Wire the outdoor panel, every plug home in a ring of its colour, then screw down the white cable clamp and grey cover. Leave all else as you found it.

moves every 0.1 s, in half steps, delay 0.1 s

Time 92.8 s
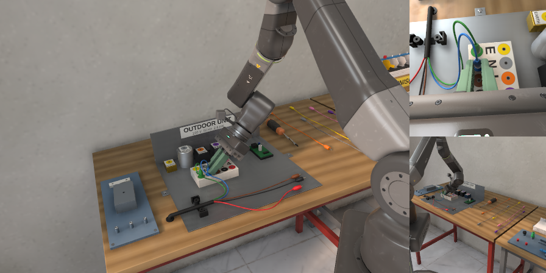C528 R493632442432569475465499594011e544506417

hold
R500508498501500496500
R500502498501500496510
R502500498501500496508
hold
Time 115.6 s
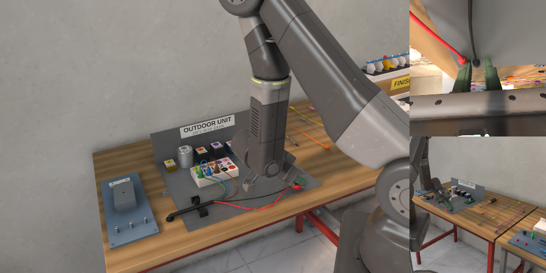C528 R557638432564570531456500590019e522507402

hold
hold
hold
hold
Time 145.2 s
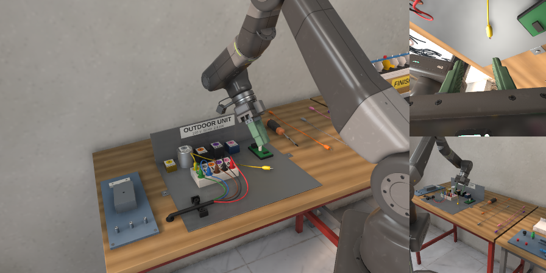C528 R535618453532581451545533583045e536510417

R503530495519508463500
R501514496510504482500
R500504498
R502500498
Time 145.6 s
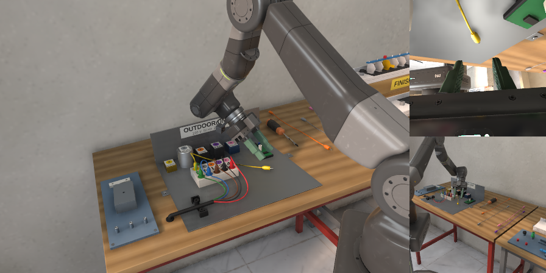C528 R537627452557571458559500581045e527518418

hold
R500498498500500500535
R500490498
R501478496
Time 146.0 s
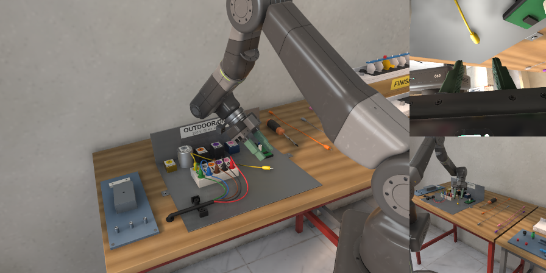C528 R537627452557571458559500581045e527518418

R501464496
R500456498
R500462498
R500474498
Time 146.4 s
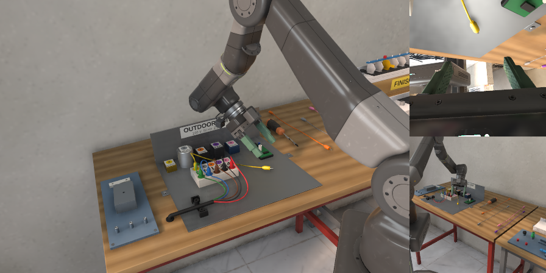C528 R537621452557571459559500581080e529514416

R500486498
hold
hold
hold
R500510498500500500460
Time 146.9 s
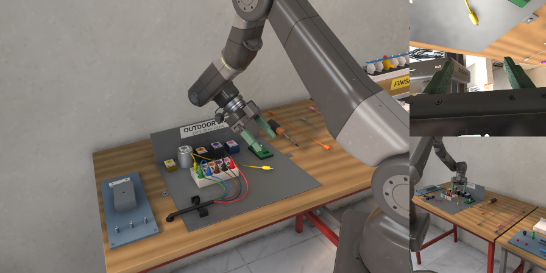C528 R537617452557571458559500581080e530512415

R500524498500500500460
R500542498500500500460
R502554498500500502460
R503548497500500502467
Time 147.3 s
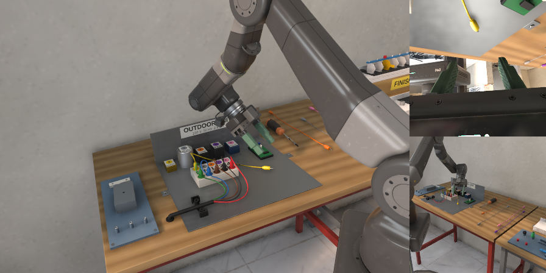C528 R537621452557570458559500581063e529515417

R500532498
R500516498
R500504498
hold
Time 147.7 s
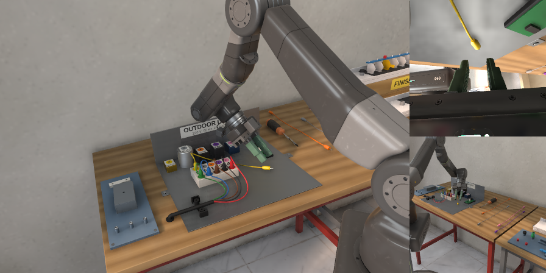C528 R537630452557571458559501581027e527520420

hold
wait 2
R500490498500500500540
R500478498500500500540
R500464498502500500540
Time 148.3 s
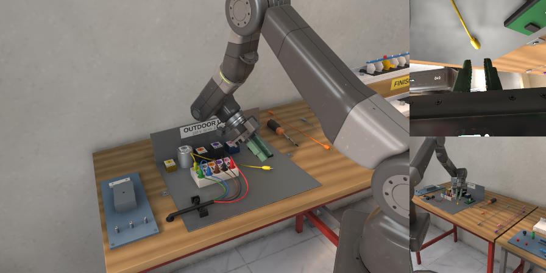C528 R537629452557571458559501581019e527519419

R501456496502500500540
R501462496500500500540
R500472498500500500540
hold
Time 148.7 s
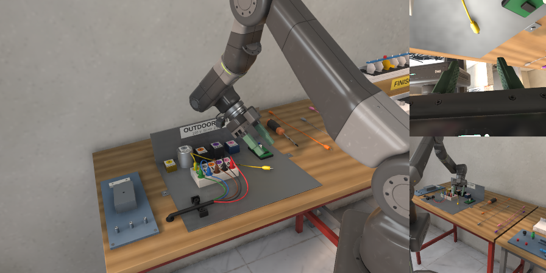C528 R537622452557571459559501581059e529514416

R502494498
hold
hold
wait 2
R501508496500498498460
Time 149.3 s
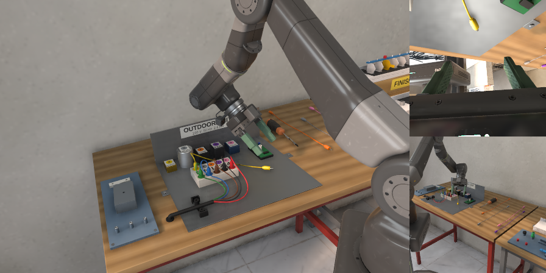C528 R538621452557571459559500581080e530514416

R501520496500498498460
R498532498500500500460
R498540498500500500500
R500536498500500500460
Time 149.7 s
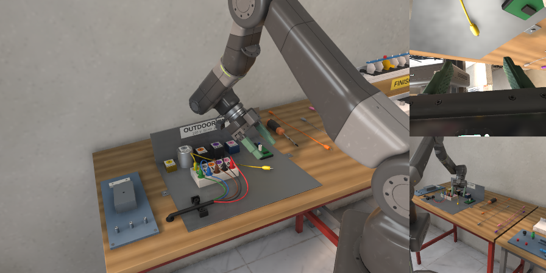C528 R537625452558571459558500581068e528516417

R500526498500500500473
R500512498
hold
hold
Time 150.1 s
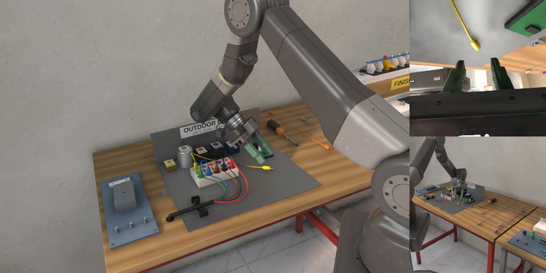C528 R537631452558570459558500581040e526520419

hold
hold
hold
R500514498
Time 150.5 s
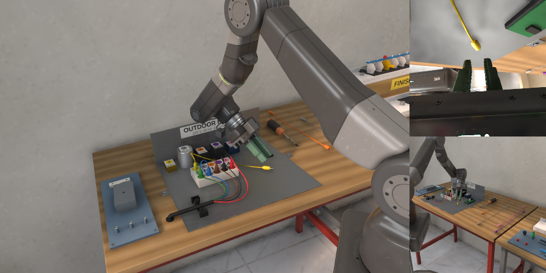C528 R537631452558570459558500581019e526520419

R500530498
R500534498
R500528498
R500518498
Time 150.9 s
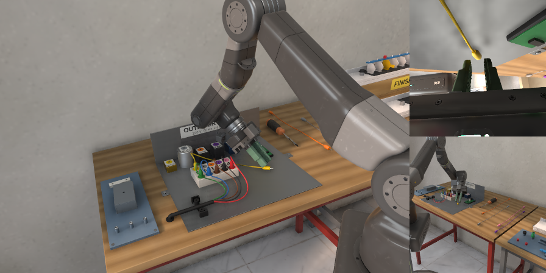C528 R537636452558570459558500581019e525523421

R500510498
hold
hold
R500500498502500500481
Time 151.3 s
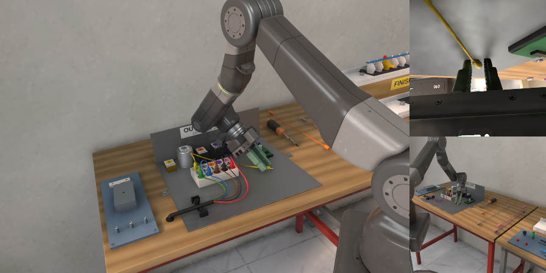C528 R537639452558570459558500581019e524525422

hold
hold
hold
hold
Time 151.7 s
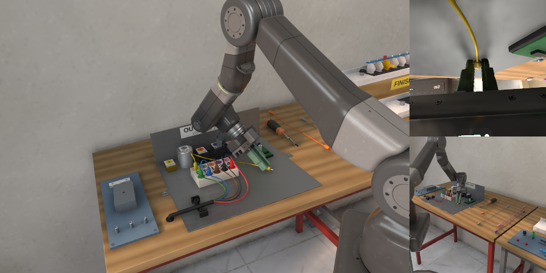C528 R537639452558571459558500581011e524525422

hold
hold
hold
R502490498
R500476500502500500500
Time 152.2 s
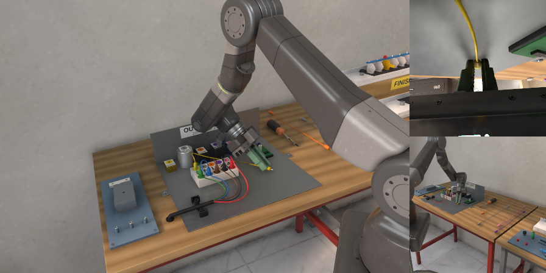C528 R537639452558571459558500581011e524525422

R488456506511502496500
R474440515525504491500
R451428526542506487500
R434422538557510484500
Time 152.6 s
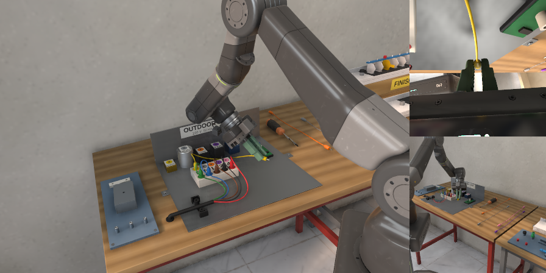C528 R533629454560573467559487579011e525520418

R420420543566512488500
R415424542571514494500
R407436532574512500500
R397452520572512508500
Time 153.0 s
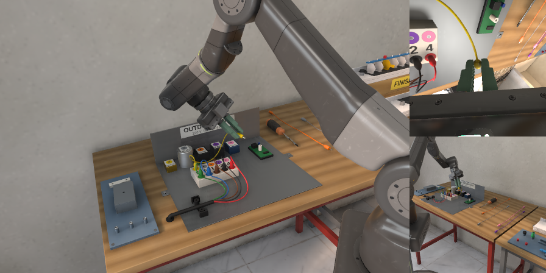C528 R516612464564577499564448557011e521512406

R388466507568510516500
R384478498565510521500
R382486494561510528500
R386492495556508535500
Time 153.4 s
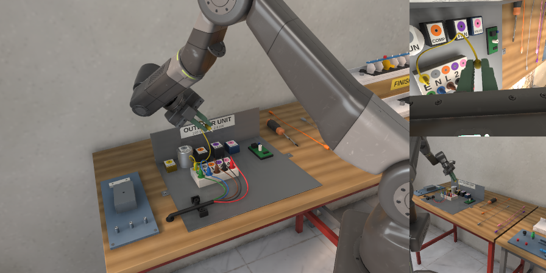C528 R491606465556576533574436521011e514510395

R394506496550506542500
R402526498545504545500
R416544501538502550500
R433558505531502552500
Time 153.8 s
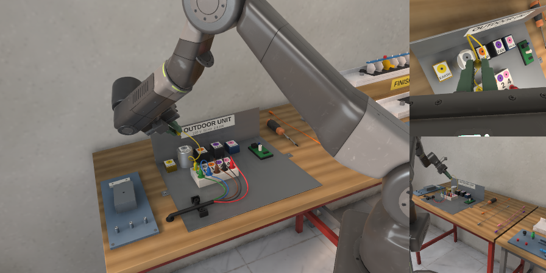C528 R468609465535573558591458497011e508511388

R458564505525500551500
R477564501518500545500
R494554499509498533500
R504544499504498519500
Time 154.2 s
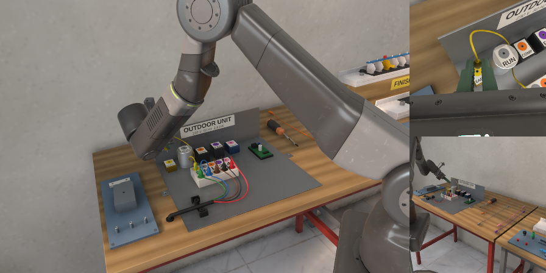C528 R459622465511570570599492492011e505514388

R506530499502500509500
R504518499
hold
R504502501
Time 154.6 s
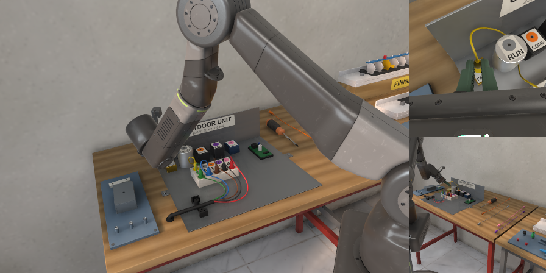C528 R460627465506570571600498493011e505517391

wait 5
R502498500
hold
hold
hold
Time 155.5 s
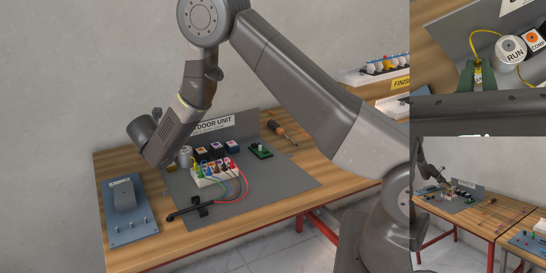C528 R460628466506570571600498493011e505517391

R502500498
R502504500
R502508500
R502510500
R502510498
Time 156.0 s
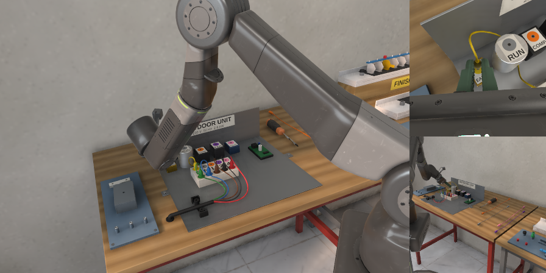C528 R460629466507570571600498493011e504518392

R502510498
R502510500
R502512500
R502514500
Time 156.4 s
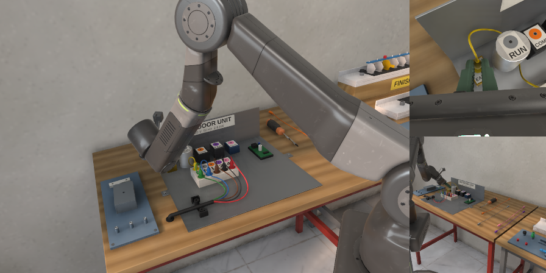C528 R460631466506570572600498493011e503519392

R502516500
R502518500
R502514500498500502500
hold
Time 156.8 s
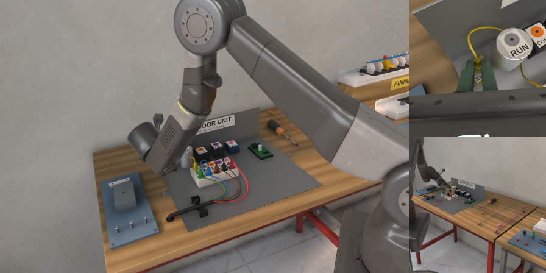C528 R460632466506569572600499493011e503520393

hold
R502506500
R502500498496500499510
R502498498496500499508
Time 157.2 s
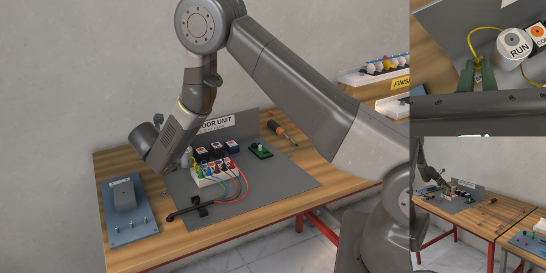C528 R460632466506569572600499493011e503520393

hold
hold
hold
hold
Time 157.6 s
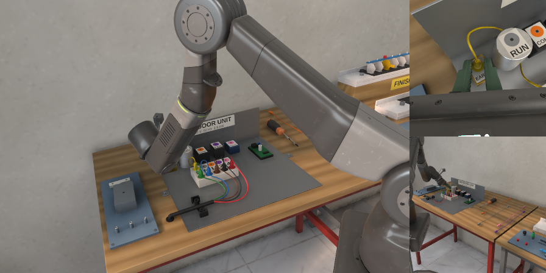C528 R460632466506570571600498493019e503520393

hold
R500492492
R499484485
R499468475500504502500
R501452469495512505500
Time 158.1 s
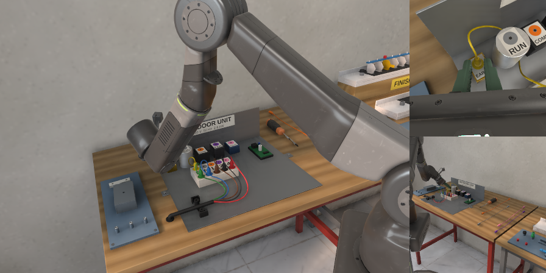C528 R460630464507570571600498492019e503519391

R513436470490522510500
R530426476484532515500
R559424483481540518500
R583428488479546520500
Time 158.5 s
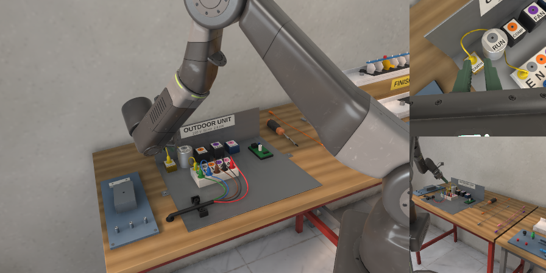C528 R463618459511576564597504478019e509509385

R601436496481548522500
R612444505482546525500
R615458516482546525500
R617474529484546525500
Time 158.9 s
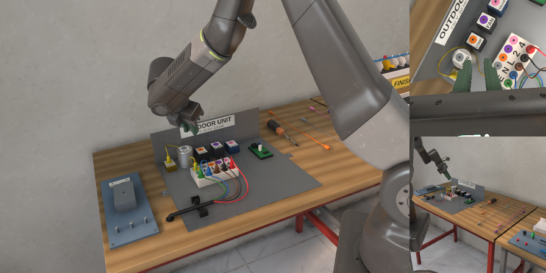C528 R486603458516587546580516442019e525495383

R616490541486546527500
R616498549487546528500
R615502553489544528500
R617504553491544531500
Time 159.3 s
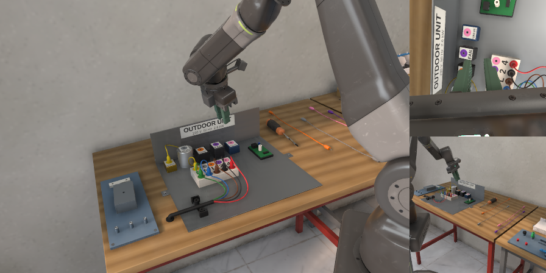C528 R510602467510594531552522417019e540489387

R618504551493546531500
R615502553493544529500
R613504554495544530500
R610506558499544531500
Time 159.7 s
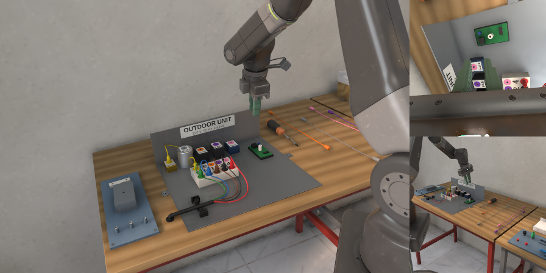C528 R535603479497597524516525404019e554487395

R602514564501544531500
R594520575501544531500
R586528583501546531500
R580532590503546531500
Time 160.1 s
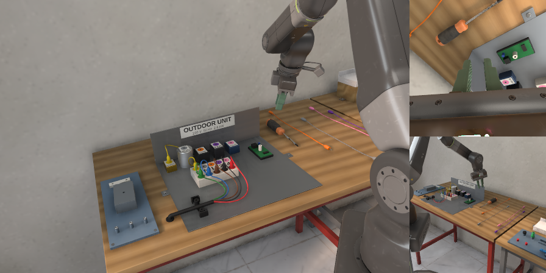C528 R556607495482594528478524405019e565490405

R576532591507544530500
R576532591507544530500
R576532591509546531500
R576534591510546529500
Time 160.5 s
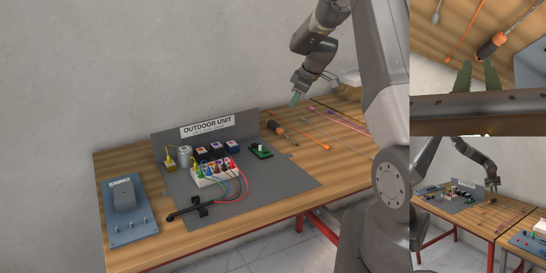C528 R573614515472588539443518420019e576500420

R569536583512546527500
R558542571512544527500
R539548546512542527500
R521550525513540525500
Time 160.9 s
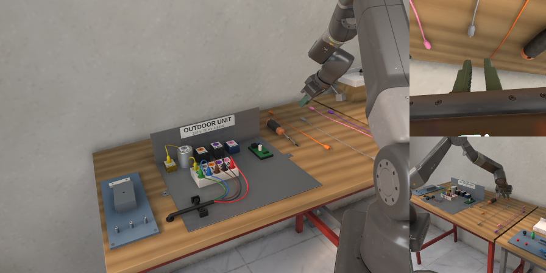C528 R586622530471579553420510441019e586512431

R508540508510532519500
R500528500506520512500
R498512498503510505500
hold
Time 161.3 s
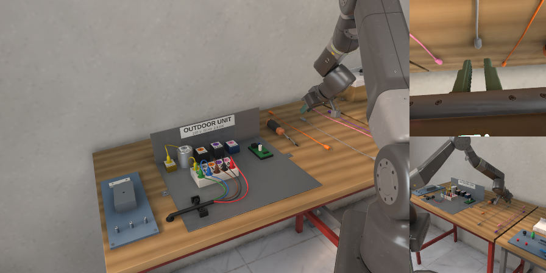C528 R589631534474571565407500463019e589517435

hold
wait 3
R497498497
hold
R497498497
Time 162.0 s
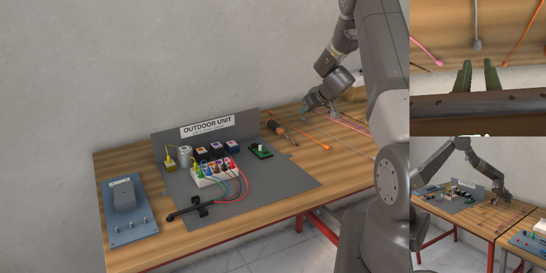C528 R589631534474571566407500463019e588518435

hold
hold
R500516498493498496500
R500532498485498493500
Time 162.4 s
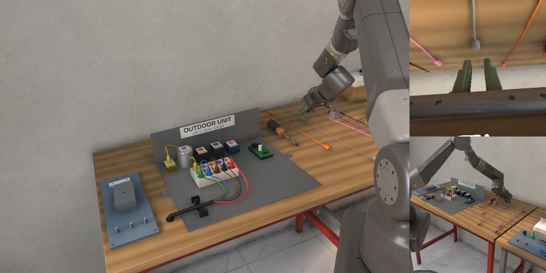C528 R588631534474571566407500463019e588517435

R498534500489500495500
R500526500
R500518498
R500510498
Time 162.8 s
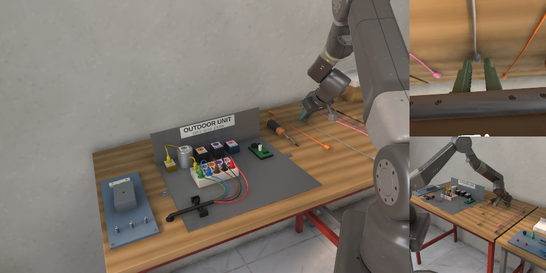C528 R588638534476576560407500463019e586522439

hold
hold
hold
R500500498498500500481
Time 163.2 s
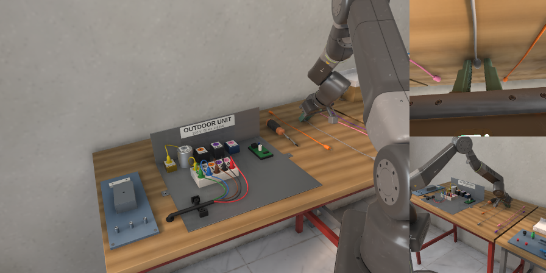C528 R588639534476576560407500463019e587523439

hold
hold
hold
hold
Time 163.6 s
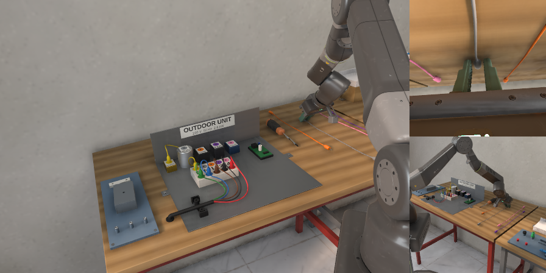C528 R588640534476577560407500463011e586523439

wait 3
R498486498
R499472494502498498500
R500450482503490495500
R504432466502480490500
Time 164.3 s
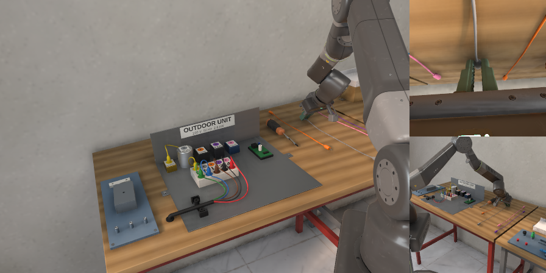C528 R588638534476576560407500463011e586521438

R505416442504464482500
R507406424507450477500
R506402411510442476500
R505402407512438474500
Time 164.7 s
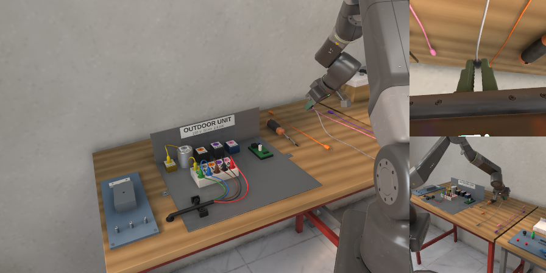C528 R589623525472577557417511445011e588507426

R505402407512438474500
R503400406514438474500
R501404406516436477500
R497412403515436479500
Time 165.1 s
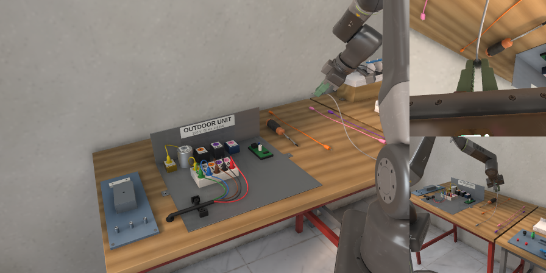C528 R590600503462579549458532415011e589491407

R489430397517436479500
R480450389519436480500
R472470381520436482500
R465486375520436484500
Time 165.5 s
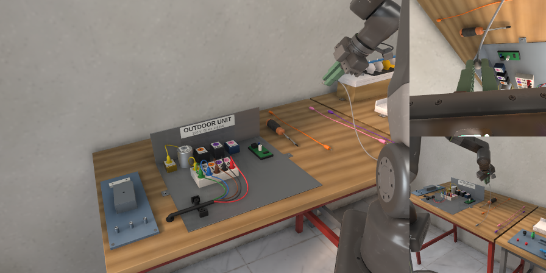C528 R588584481454579540505547412011e588481387

R456494377522436484500
R448496384524436485500
R430498400525436487500
R410502418525436489500
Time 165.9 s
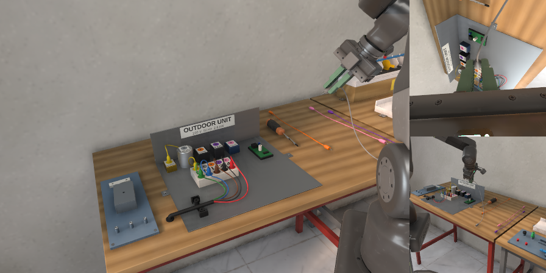C528 R579582455447579530548557434011e584476370

R390506434525436491500
R379508444526436494500
R375508447530436496500
R375508447530438496500
